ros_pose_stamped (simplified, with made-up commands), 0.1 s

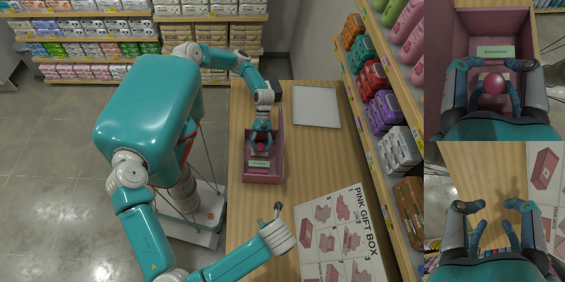R 472 -281 1032, 0 22 -98, 69 -70 -16, 44, tips 0 -29 123, 29 0 123, 0 29 123, -29 0 123. L 390 101 939, 13 -67 -73, -61 -63 47, 52, tips 0 30 123, 31 0 123, 0 -35 124, -36 0 124. Base. Camera 388 -497 1891, -19 51 -84, 96 27 -5
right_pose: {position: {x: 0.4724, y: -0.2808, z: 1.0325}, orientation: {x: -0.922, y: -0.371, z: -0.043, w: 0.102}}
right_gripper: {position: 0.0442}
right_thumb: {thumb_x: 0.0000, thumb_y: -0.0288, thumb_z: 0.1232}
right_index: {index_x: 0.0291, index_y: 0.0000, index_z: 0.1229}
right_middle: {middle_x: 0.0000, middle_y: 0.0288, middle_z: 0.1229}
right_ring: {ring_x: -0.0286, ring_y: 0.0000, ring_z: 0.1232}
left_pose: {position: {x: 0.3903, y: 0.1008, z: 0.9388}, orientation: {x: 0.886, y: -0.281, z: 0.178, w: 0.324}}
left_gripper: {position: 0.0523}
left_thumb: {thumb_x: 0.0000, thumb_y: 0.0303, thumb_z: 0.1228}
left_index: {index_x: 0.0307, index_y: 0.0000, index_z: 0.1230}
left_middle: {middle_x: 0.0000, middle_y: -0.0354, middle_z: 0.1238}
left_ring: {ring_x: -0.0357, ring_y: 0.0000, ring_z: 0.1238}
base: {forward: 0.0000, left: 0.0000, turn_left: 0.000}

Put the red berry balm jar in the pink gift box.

right_pose: {position: {x: 0.4725, y: -0.2809, z: 1.0324}, orientation: {x: -0.922, y: -0.371, z: -0.043, w: 0.102}}
right_gripper: {position: 0.0450}
right_thumb: {thumb_x: 0.0000, thumb_y: -0.0293, thumb_z: 0.1229}
right_index: {index_x: 0.0298, index_y: 0.0000, index_z: 0.1233}
right_middle: {middle_x: 0.0000, middle_y: 0.0289, middle_z: 0.1228}
right_ring: {ring_x: -0.0295, ring_y: 0.0000, ring_z: 0.1230}
left_pose: {position: {x: 0.3911, y: 0.1008, z: 0.9215}, orientation: {x: 0.886, y: -0.281, z: 0.178, w: 0.324}}
left_gripper: {position: 0.0374}
left_thumb: {thumb_x: 0.0000, thumb_y: 0.0305, thumb_z: 0.1228}
left_index: {index_x: 0.0310, index_y: 0.0000, index_z: 0.1231}
left_middle: {middle_x: 0.0000, middle_y: -0.0084, middle_z: 0.1138}
left_ring: {ring_x: -0.0077, ring_y: 0.0000, ring_z: 0.1138}
base: {forward: 0.0001, left: 0.0000, turn_left: 0.000}
